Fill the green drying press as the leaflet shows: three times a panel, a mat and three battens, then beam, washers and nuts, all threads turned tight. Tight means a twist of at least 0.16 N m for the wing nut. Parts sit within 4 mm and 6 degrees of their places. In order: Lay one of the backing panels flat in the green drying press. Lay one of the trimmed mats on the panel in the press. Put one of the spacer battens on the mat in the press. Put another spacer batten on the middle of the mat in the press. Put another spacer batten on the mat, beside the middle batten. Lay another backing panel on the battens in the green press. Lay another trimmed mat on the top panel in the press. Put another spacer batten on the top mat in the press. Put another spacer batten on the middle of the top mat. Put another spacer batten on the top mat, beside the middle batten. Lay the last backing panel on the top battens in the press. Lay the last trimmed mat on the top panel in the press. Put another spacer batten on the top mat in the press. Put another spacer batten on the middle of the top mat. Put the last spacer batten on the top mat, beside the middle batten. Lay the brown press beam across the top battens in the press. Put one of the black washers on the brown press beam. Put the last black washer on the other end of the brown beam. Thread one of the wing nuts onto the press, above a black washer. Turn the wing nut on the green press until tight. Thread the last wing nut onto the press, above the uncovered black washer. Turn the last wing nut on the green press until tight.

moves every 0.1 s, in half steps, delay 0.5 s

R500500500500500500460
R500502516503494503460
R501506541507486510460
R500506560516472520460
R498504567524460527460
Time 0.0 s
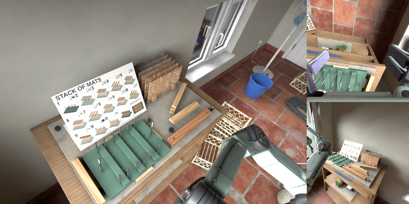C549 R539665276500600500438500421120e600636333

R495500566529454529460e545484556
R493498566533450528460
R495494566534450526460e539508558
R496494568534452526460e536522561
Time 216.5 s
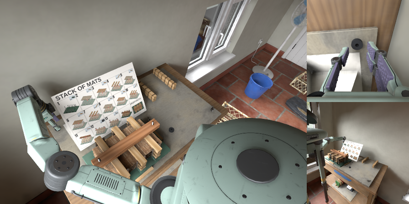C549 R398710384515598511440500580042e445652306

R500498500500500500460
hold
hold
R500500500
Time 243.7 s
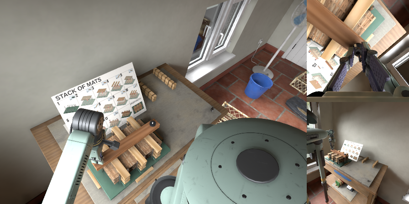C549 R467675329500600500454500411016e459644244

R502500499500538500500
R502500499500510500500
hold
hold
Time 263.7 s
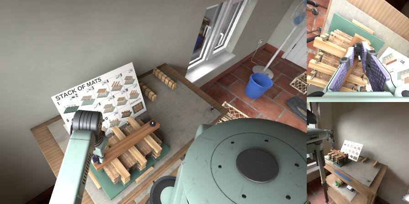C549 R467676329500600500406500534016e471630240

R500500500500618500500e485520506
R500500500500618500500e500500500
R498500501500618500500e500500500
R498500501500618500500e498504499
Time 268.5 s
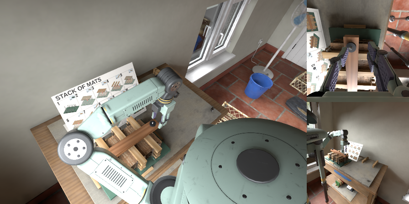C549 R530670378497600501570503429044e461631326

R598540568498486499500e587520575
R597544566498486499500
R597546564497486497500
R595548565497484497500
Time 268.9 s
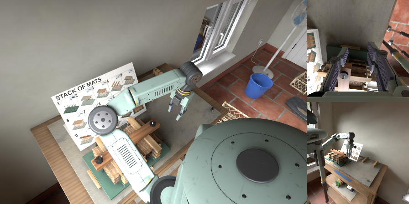C549 R551675393496600499579503438044e478634349

R594548563498484499500
R599548564499482498500
R598544562503480497500
R598542560506478498500
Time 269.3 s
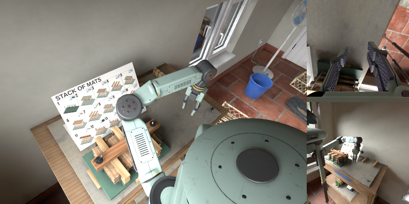C549 R573684407497600495585500447044e498639365

R600540560508476500500
R596540554508474500500
R581538546510476499500
R552538531510484499500
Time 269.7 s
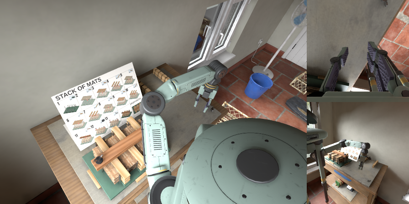C549 R594693420499600493591498459044e521645374

R526534518506492500500
R509524510504496499500
R501508504
hold
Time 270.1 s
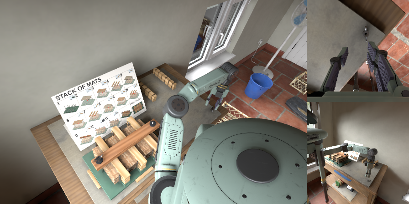C549 R614701431500600497597499476044e545651375

hold
R498518501500498500500
R496536501500496500500
R496540501500496500500
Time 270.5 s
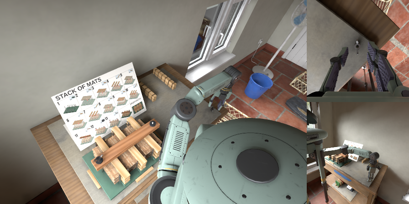C549 R617706434500600500598500480044e549654375

R500534500500498500460
R500520500500500500460
R500506500500500500460
R500500500500500500462
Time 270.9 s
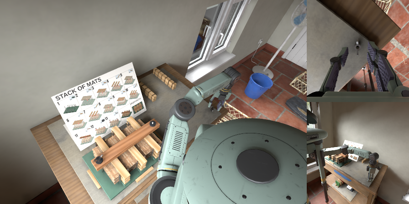C549 R617711434500600500598500481044e548655376

hold
hold
hold
hold
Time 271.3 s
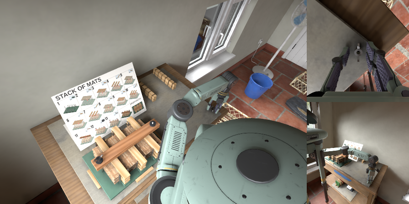C549 R617714434500600500598500482031e547657376

hold
hold
R500496500
R500474500
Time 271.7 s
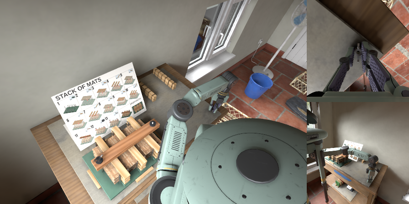C549 R617714434500600500598500482016e547657376

R495450497500502500500
R476442490499506502500
R452448482497512503500
R424458473497522503500
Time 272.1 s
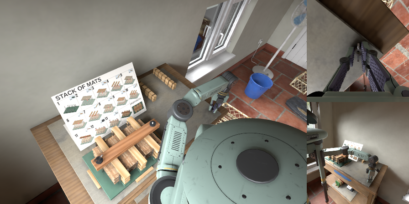C549 R617714434500600500598500482015e547657376

R402462463495530504500
R394464455494532502500
R395464452496532499500
R397462450497532497500
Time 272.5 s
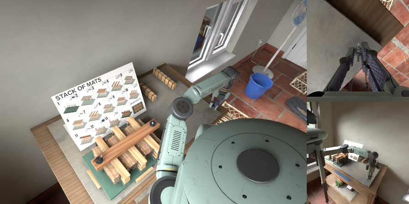C549 R610702431499600500597501475015e542651376

R400460447497530497500
R400458445497528497500
R400458447498524499500
R398458445499522498500
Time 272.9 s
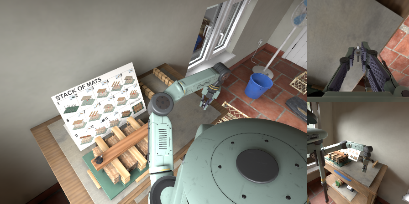C549 R590695423498600499589501455015e517645373

R402462444499518498500
R400460440500516500500
R404460439498512501500e422500437
R406460437498510501500e425504432
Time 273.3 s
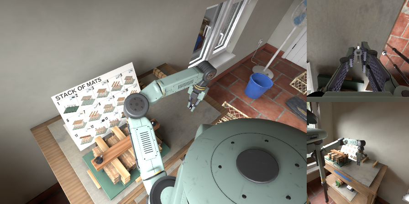C549 R568686411500600499578499438015e493640363

R405458435498508501500e430504426
R409456434499506502500
R415458434
R422466437501502502500
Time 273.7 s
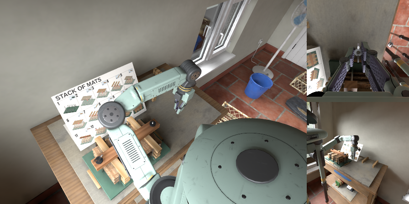C549 R548678398501600500571499429015e474638349

R432478442
R454498461e472502445
R473512478e485490454
R489512491498500501500e494488472
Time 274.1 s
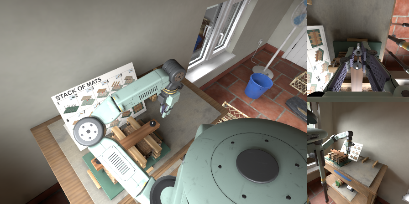C549 R528669384500600500567500426015e461639332

hold
hold
hold
R508514506
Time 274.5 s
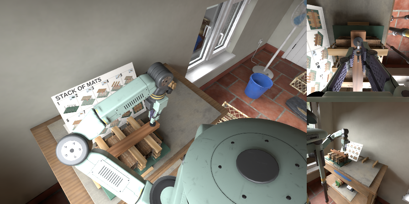C549 R517667375500600500567500426015e454639319

R514526513
R514528513
R508524508
R503520503
R501516502
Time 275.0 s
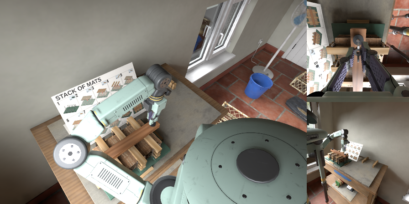C549 R517668375500600500567500426015e454639319

R500510500
hold
hold
R500504500500548500500e497520511
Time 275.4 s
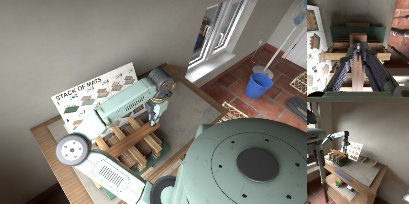C549 R520674377500600500567500426015e454640321

R500504500500594500500e497522513
R500504500500610500500e499506504
R500504500500614500500e499498498
R500504500500614500500e500500500
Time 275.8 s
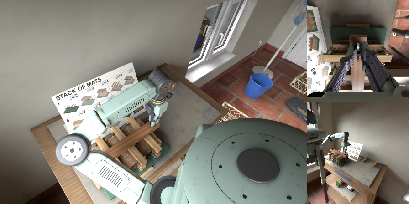C549 R520675377500600500567500426015e454641321

R500504500500614500500e501502502
R500504500500614500500e500500500
R500504500500616500500e499508504
R500504500500612500500e499508504
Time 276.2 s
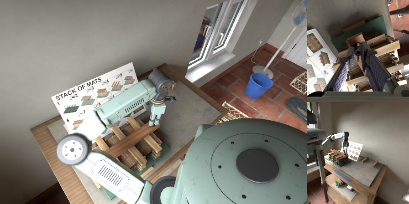C549 R520675377500600500509500400015e454643322

R500504500500612500500e500500500
R500504500500612500500e499498496
R500504500500614500500e497510505
R500504500500612500500e497510505
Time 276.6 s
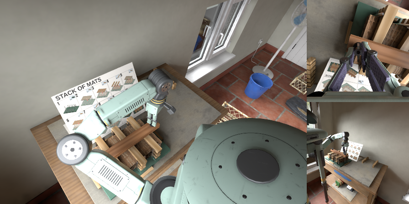C549 R520675377500600500431500427015e454643323

R500504500500606500500e496518509
R500504500500568500500
R500504500500524500500
hold
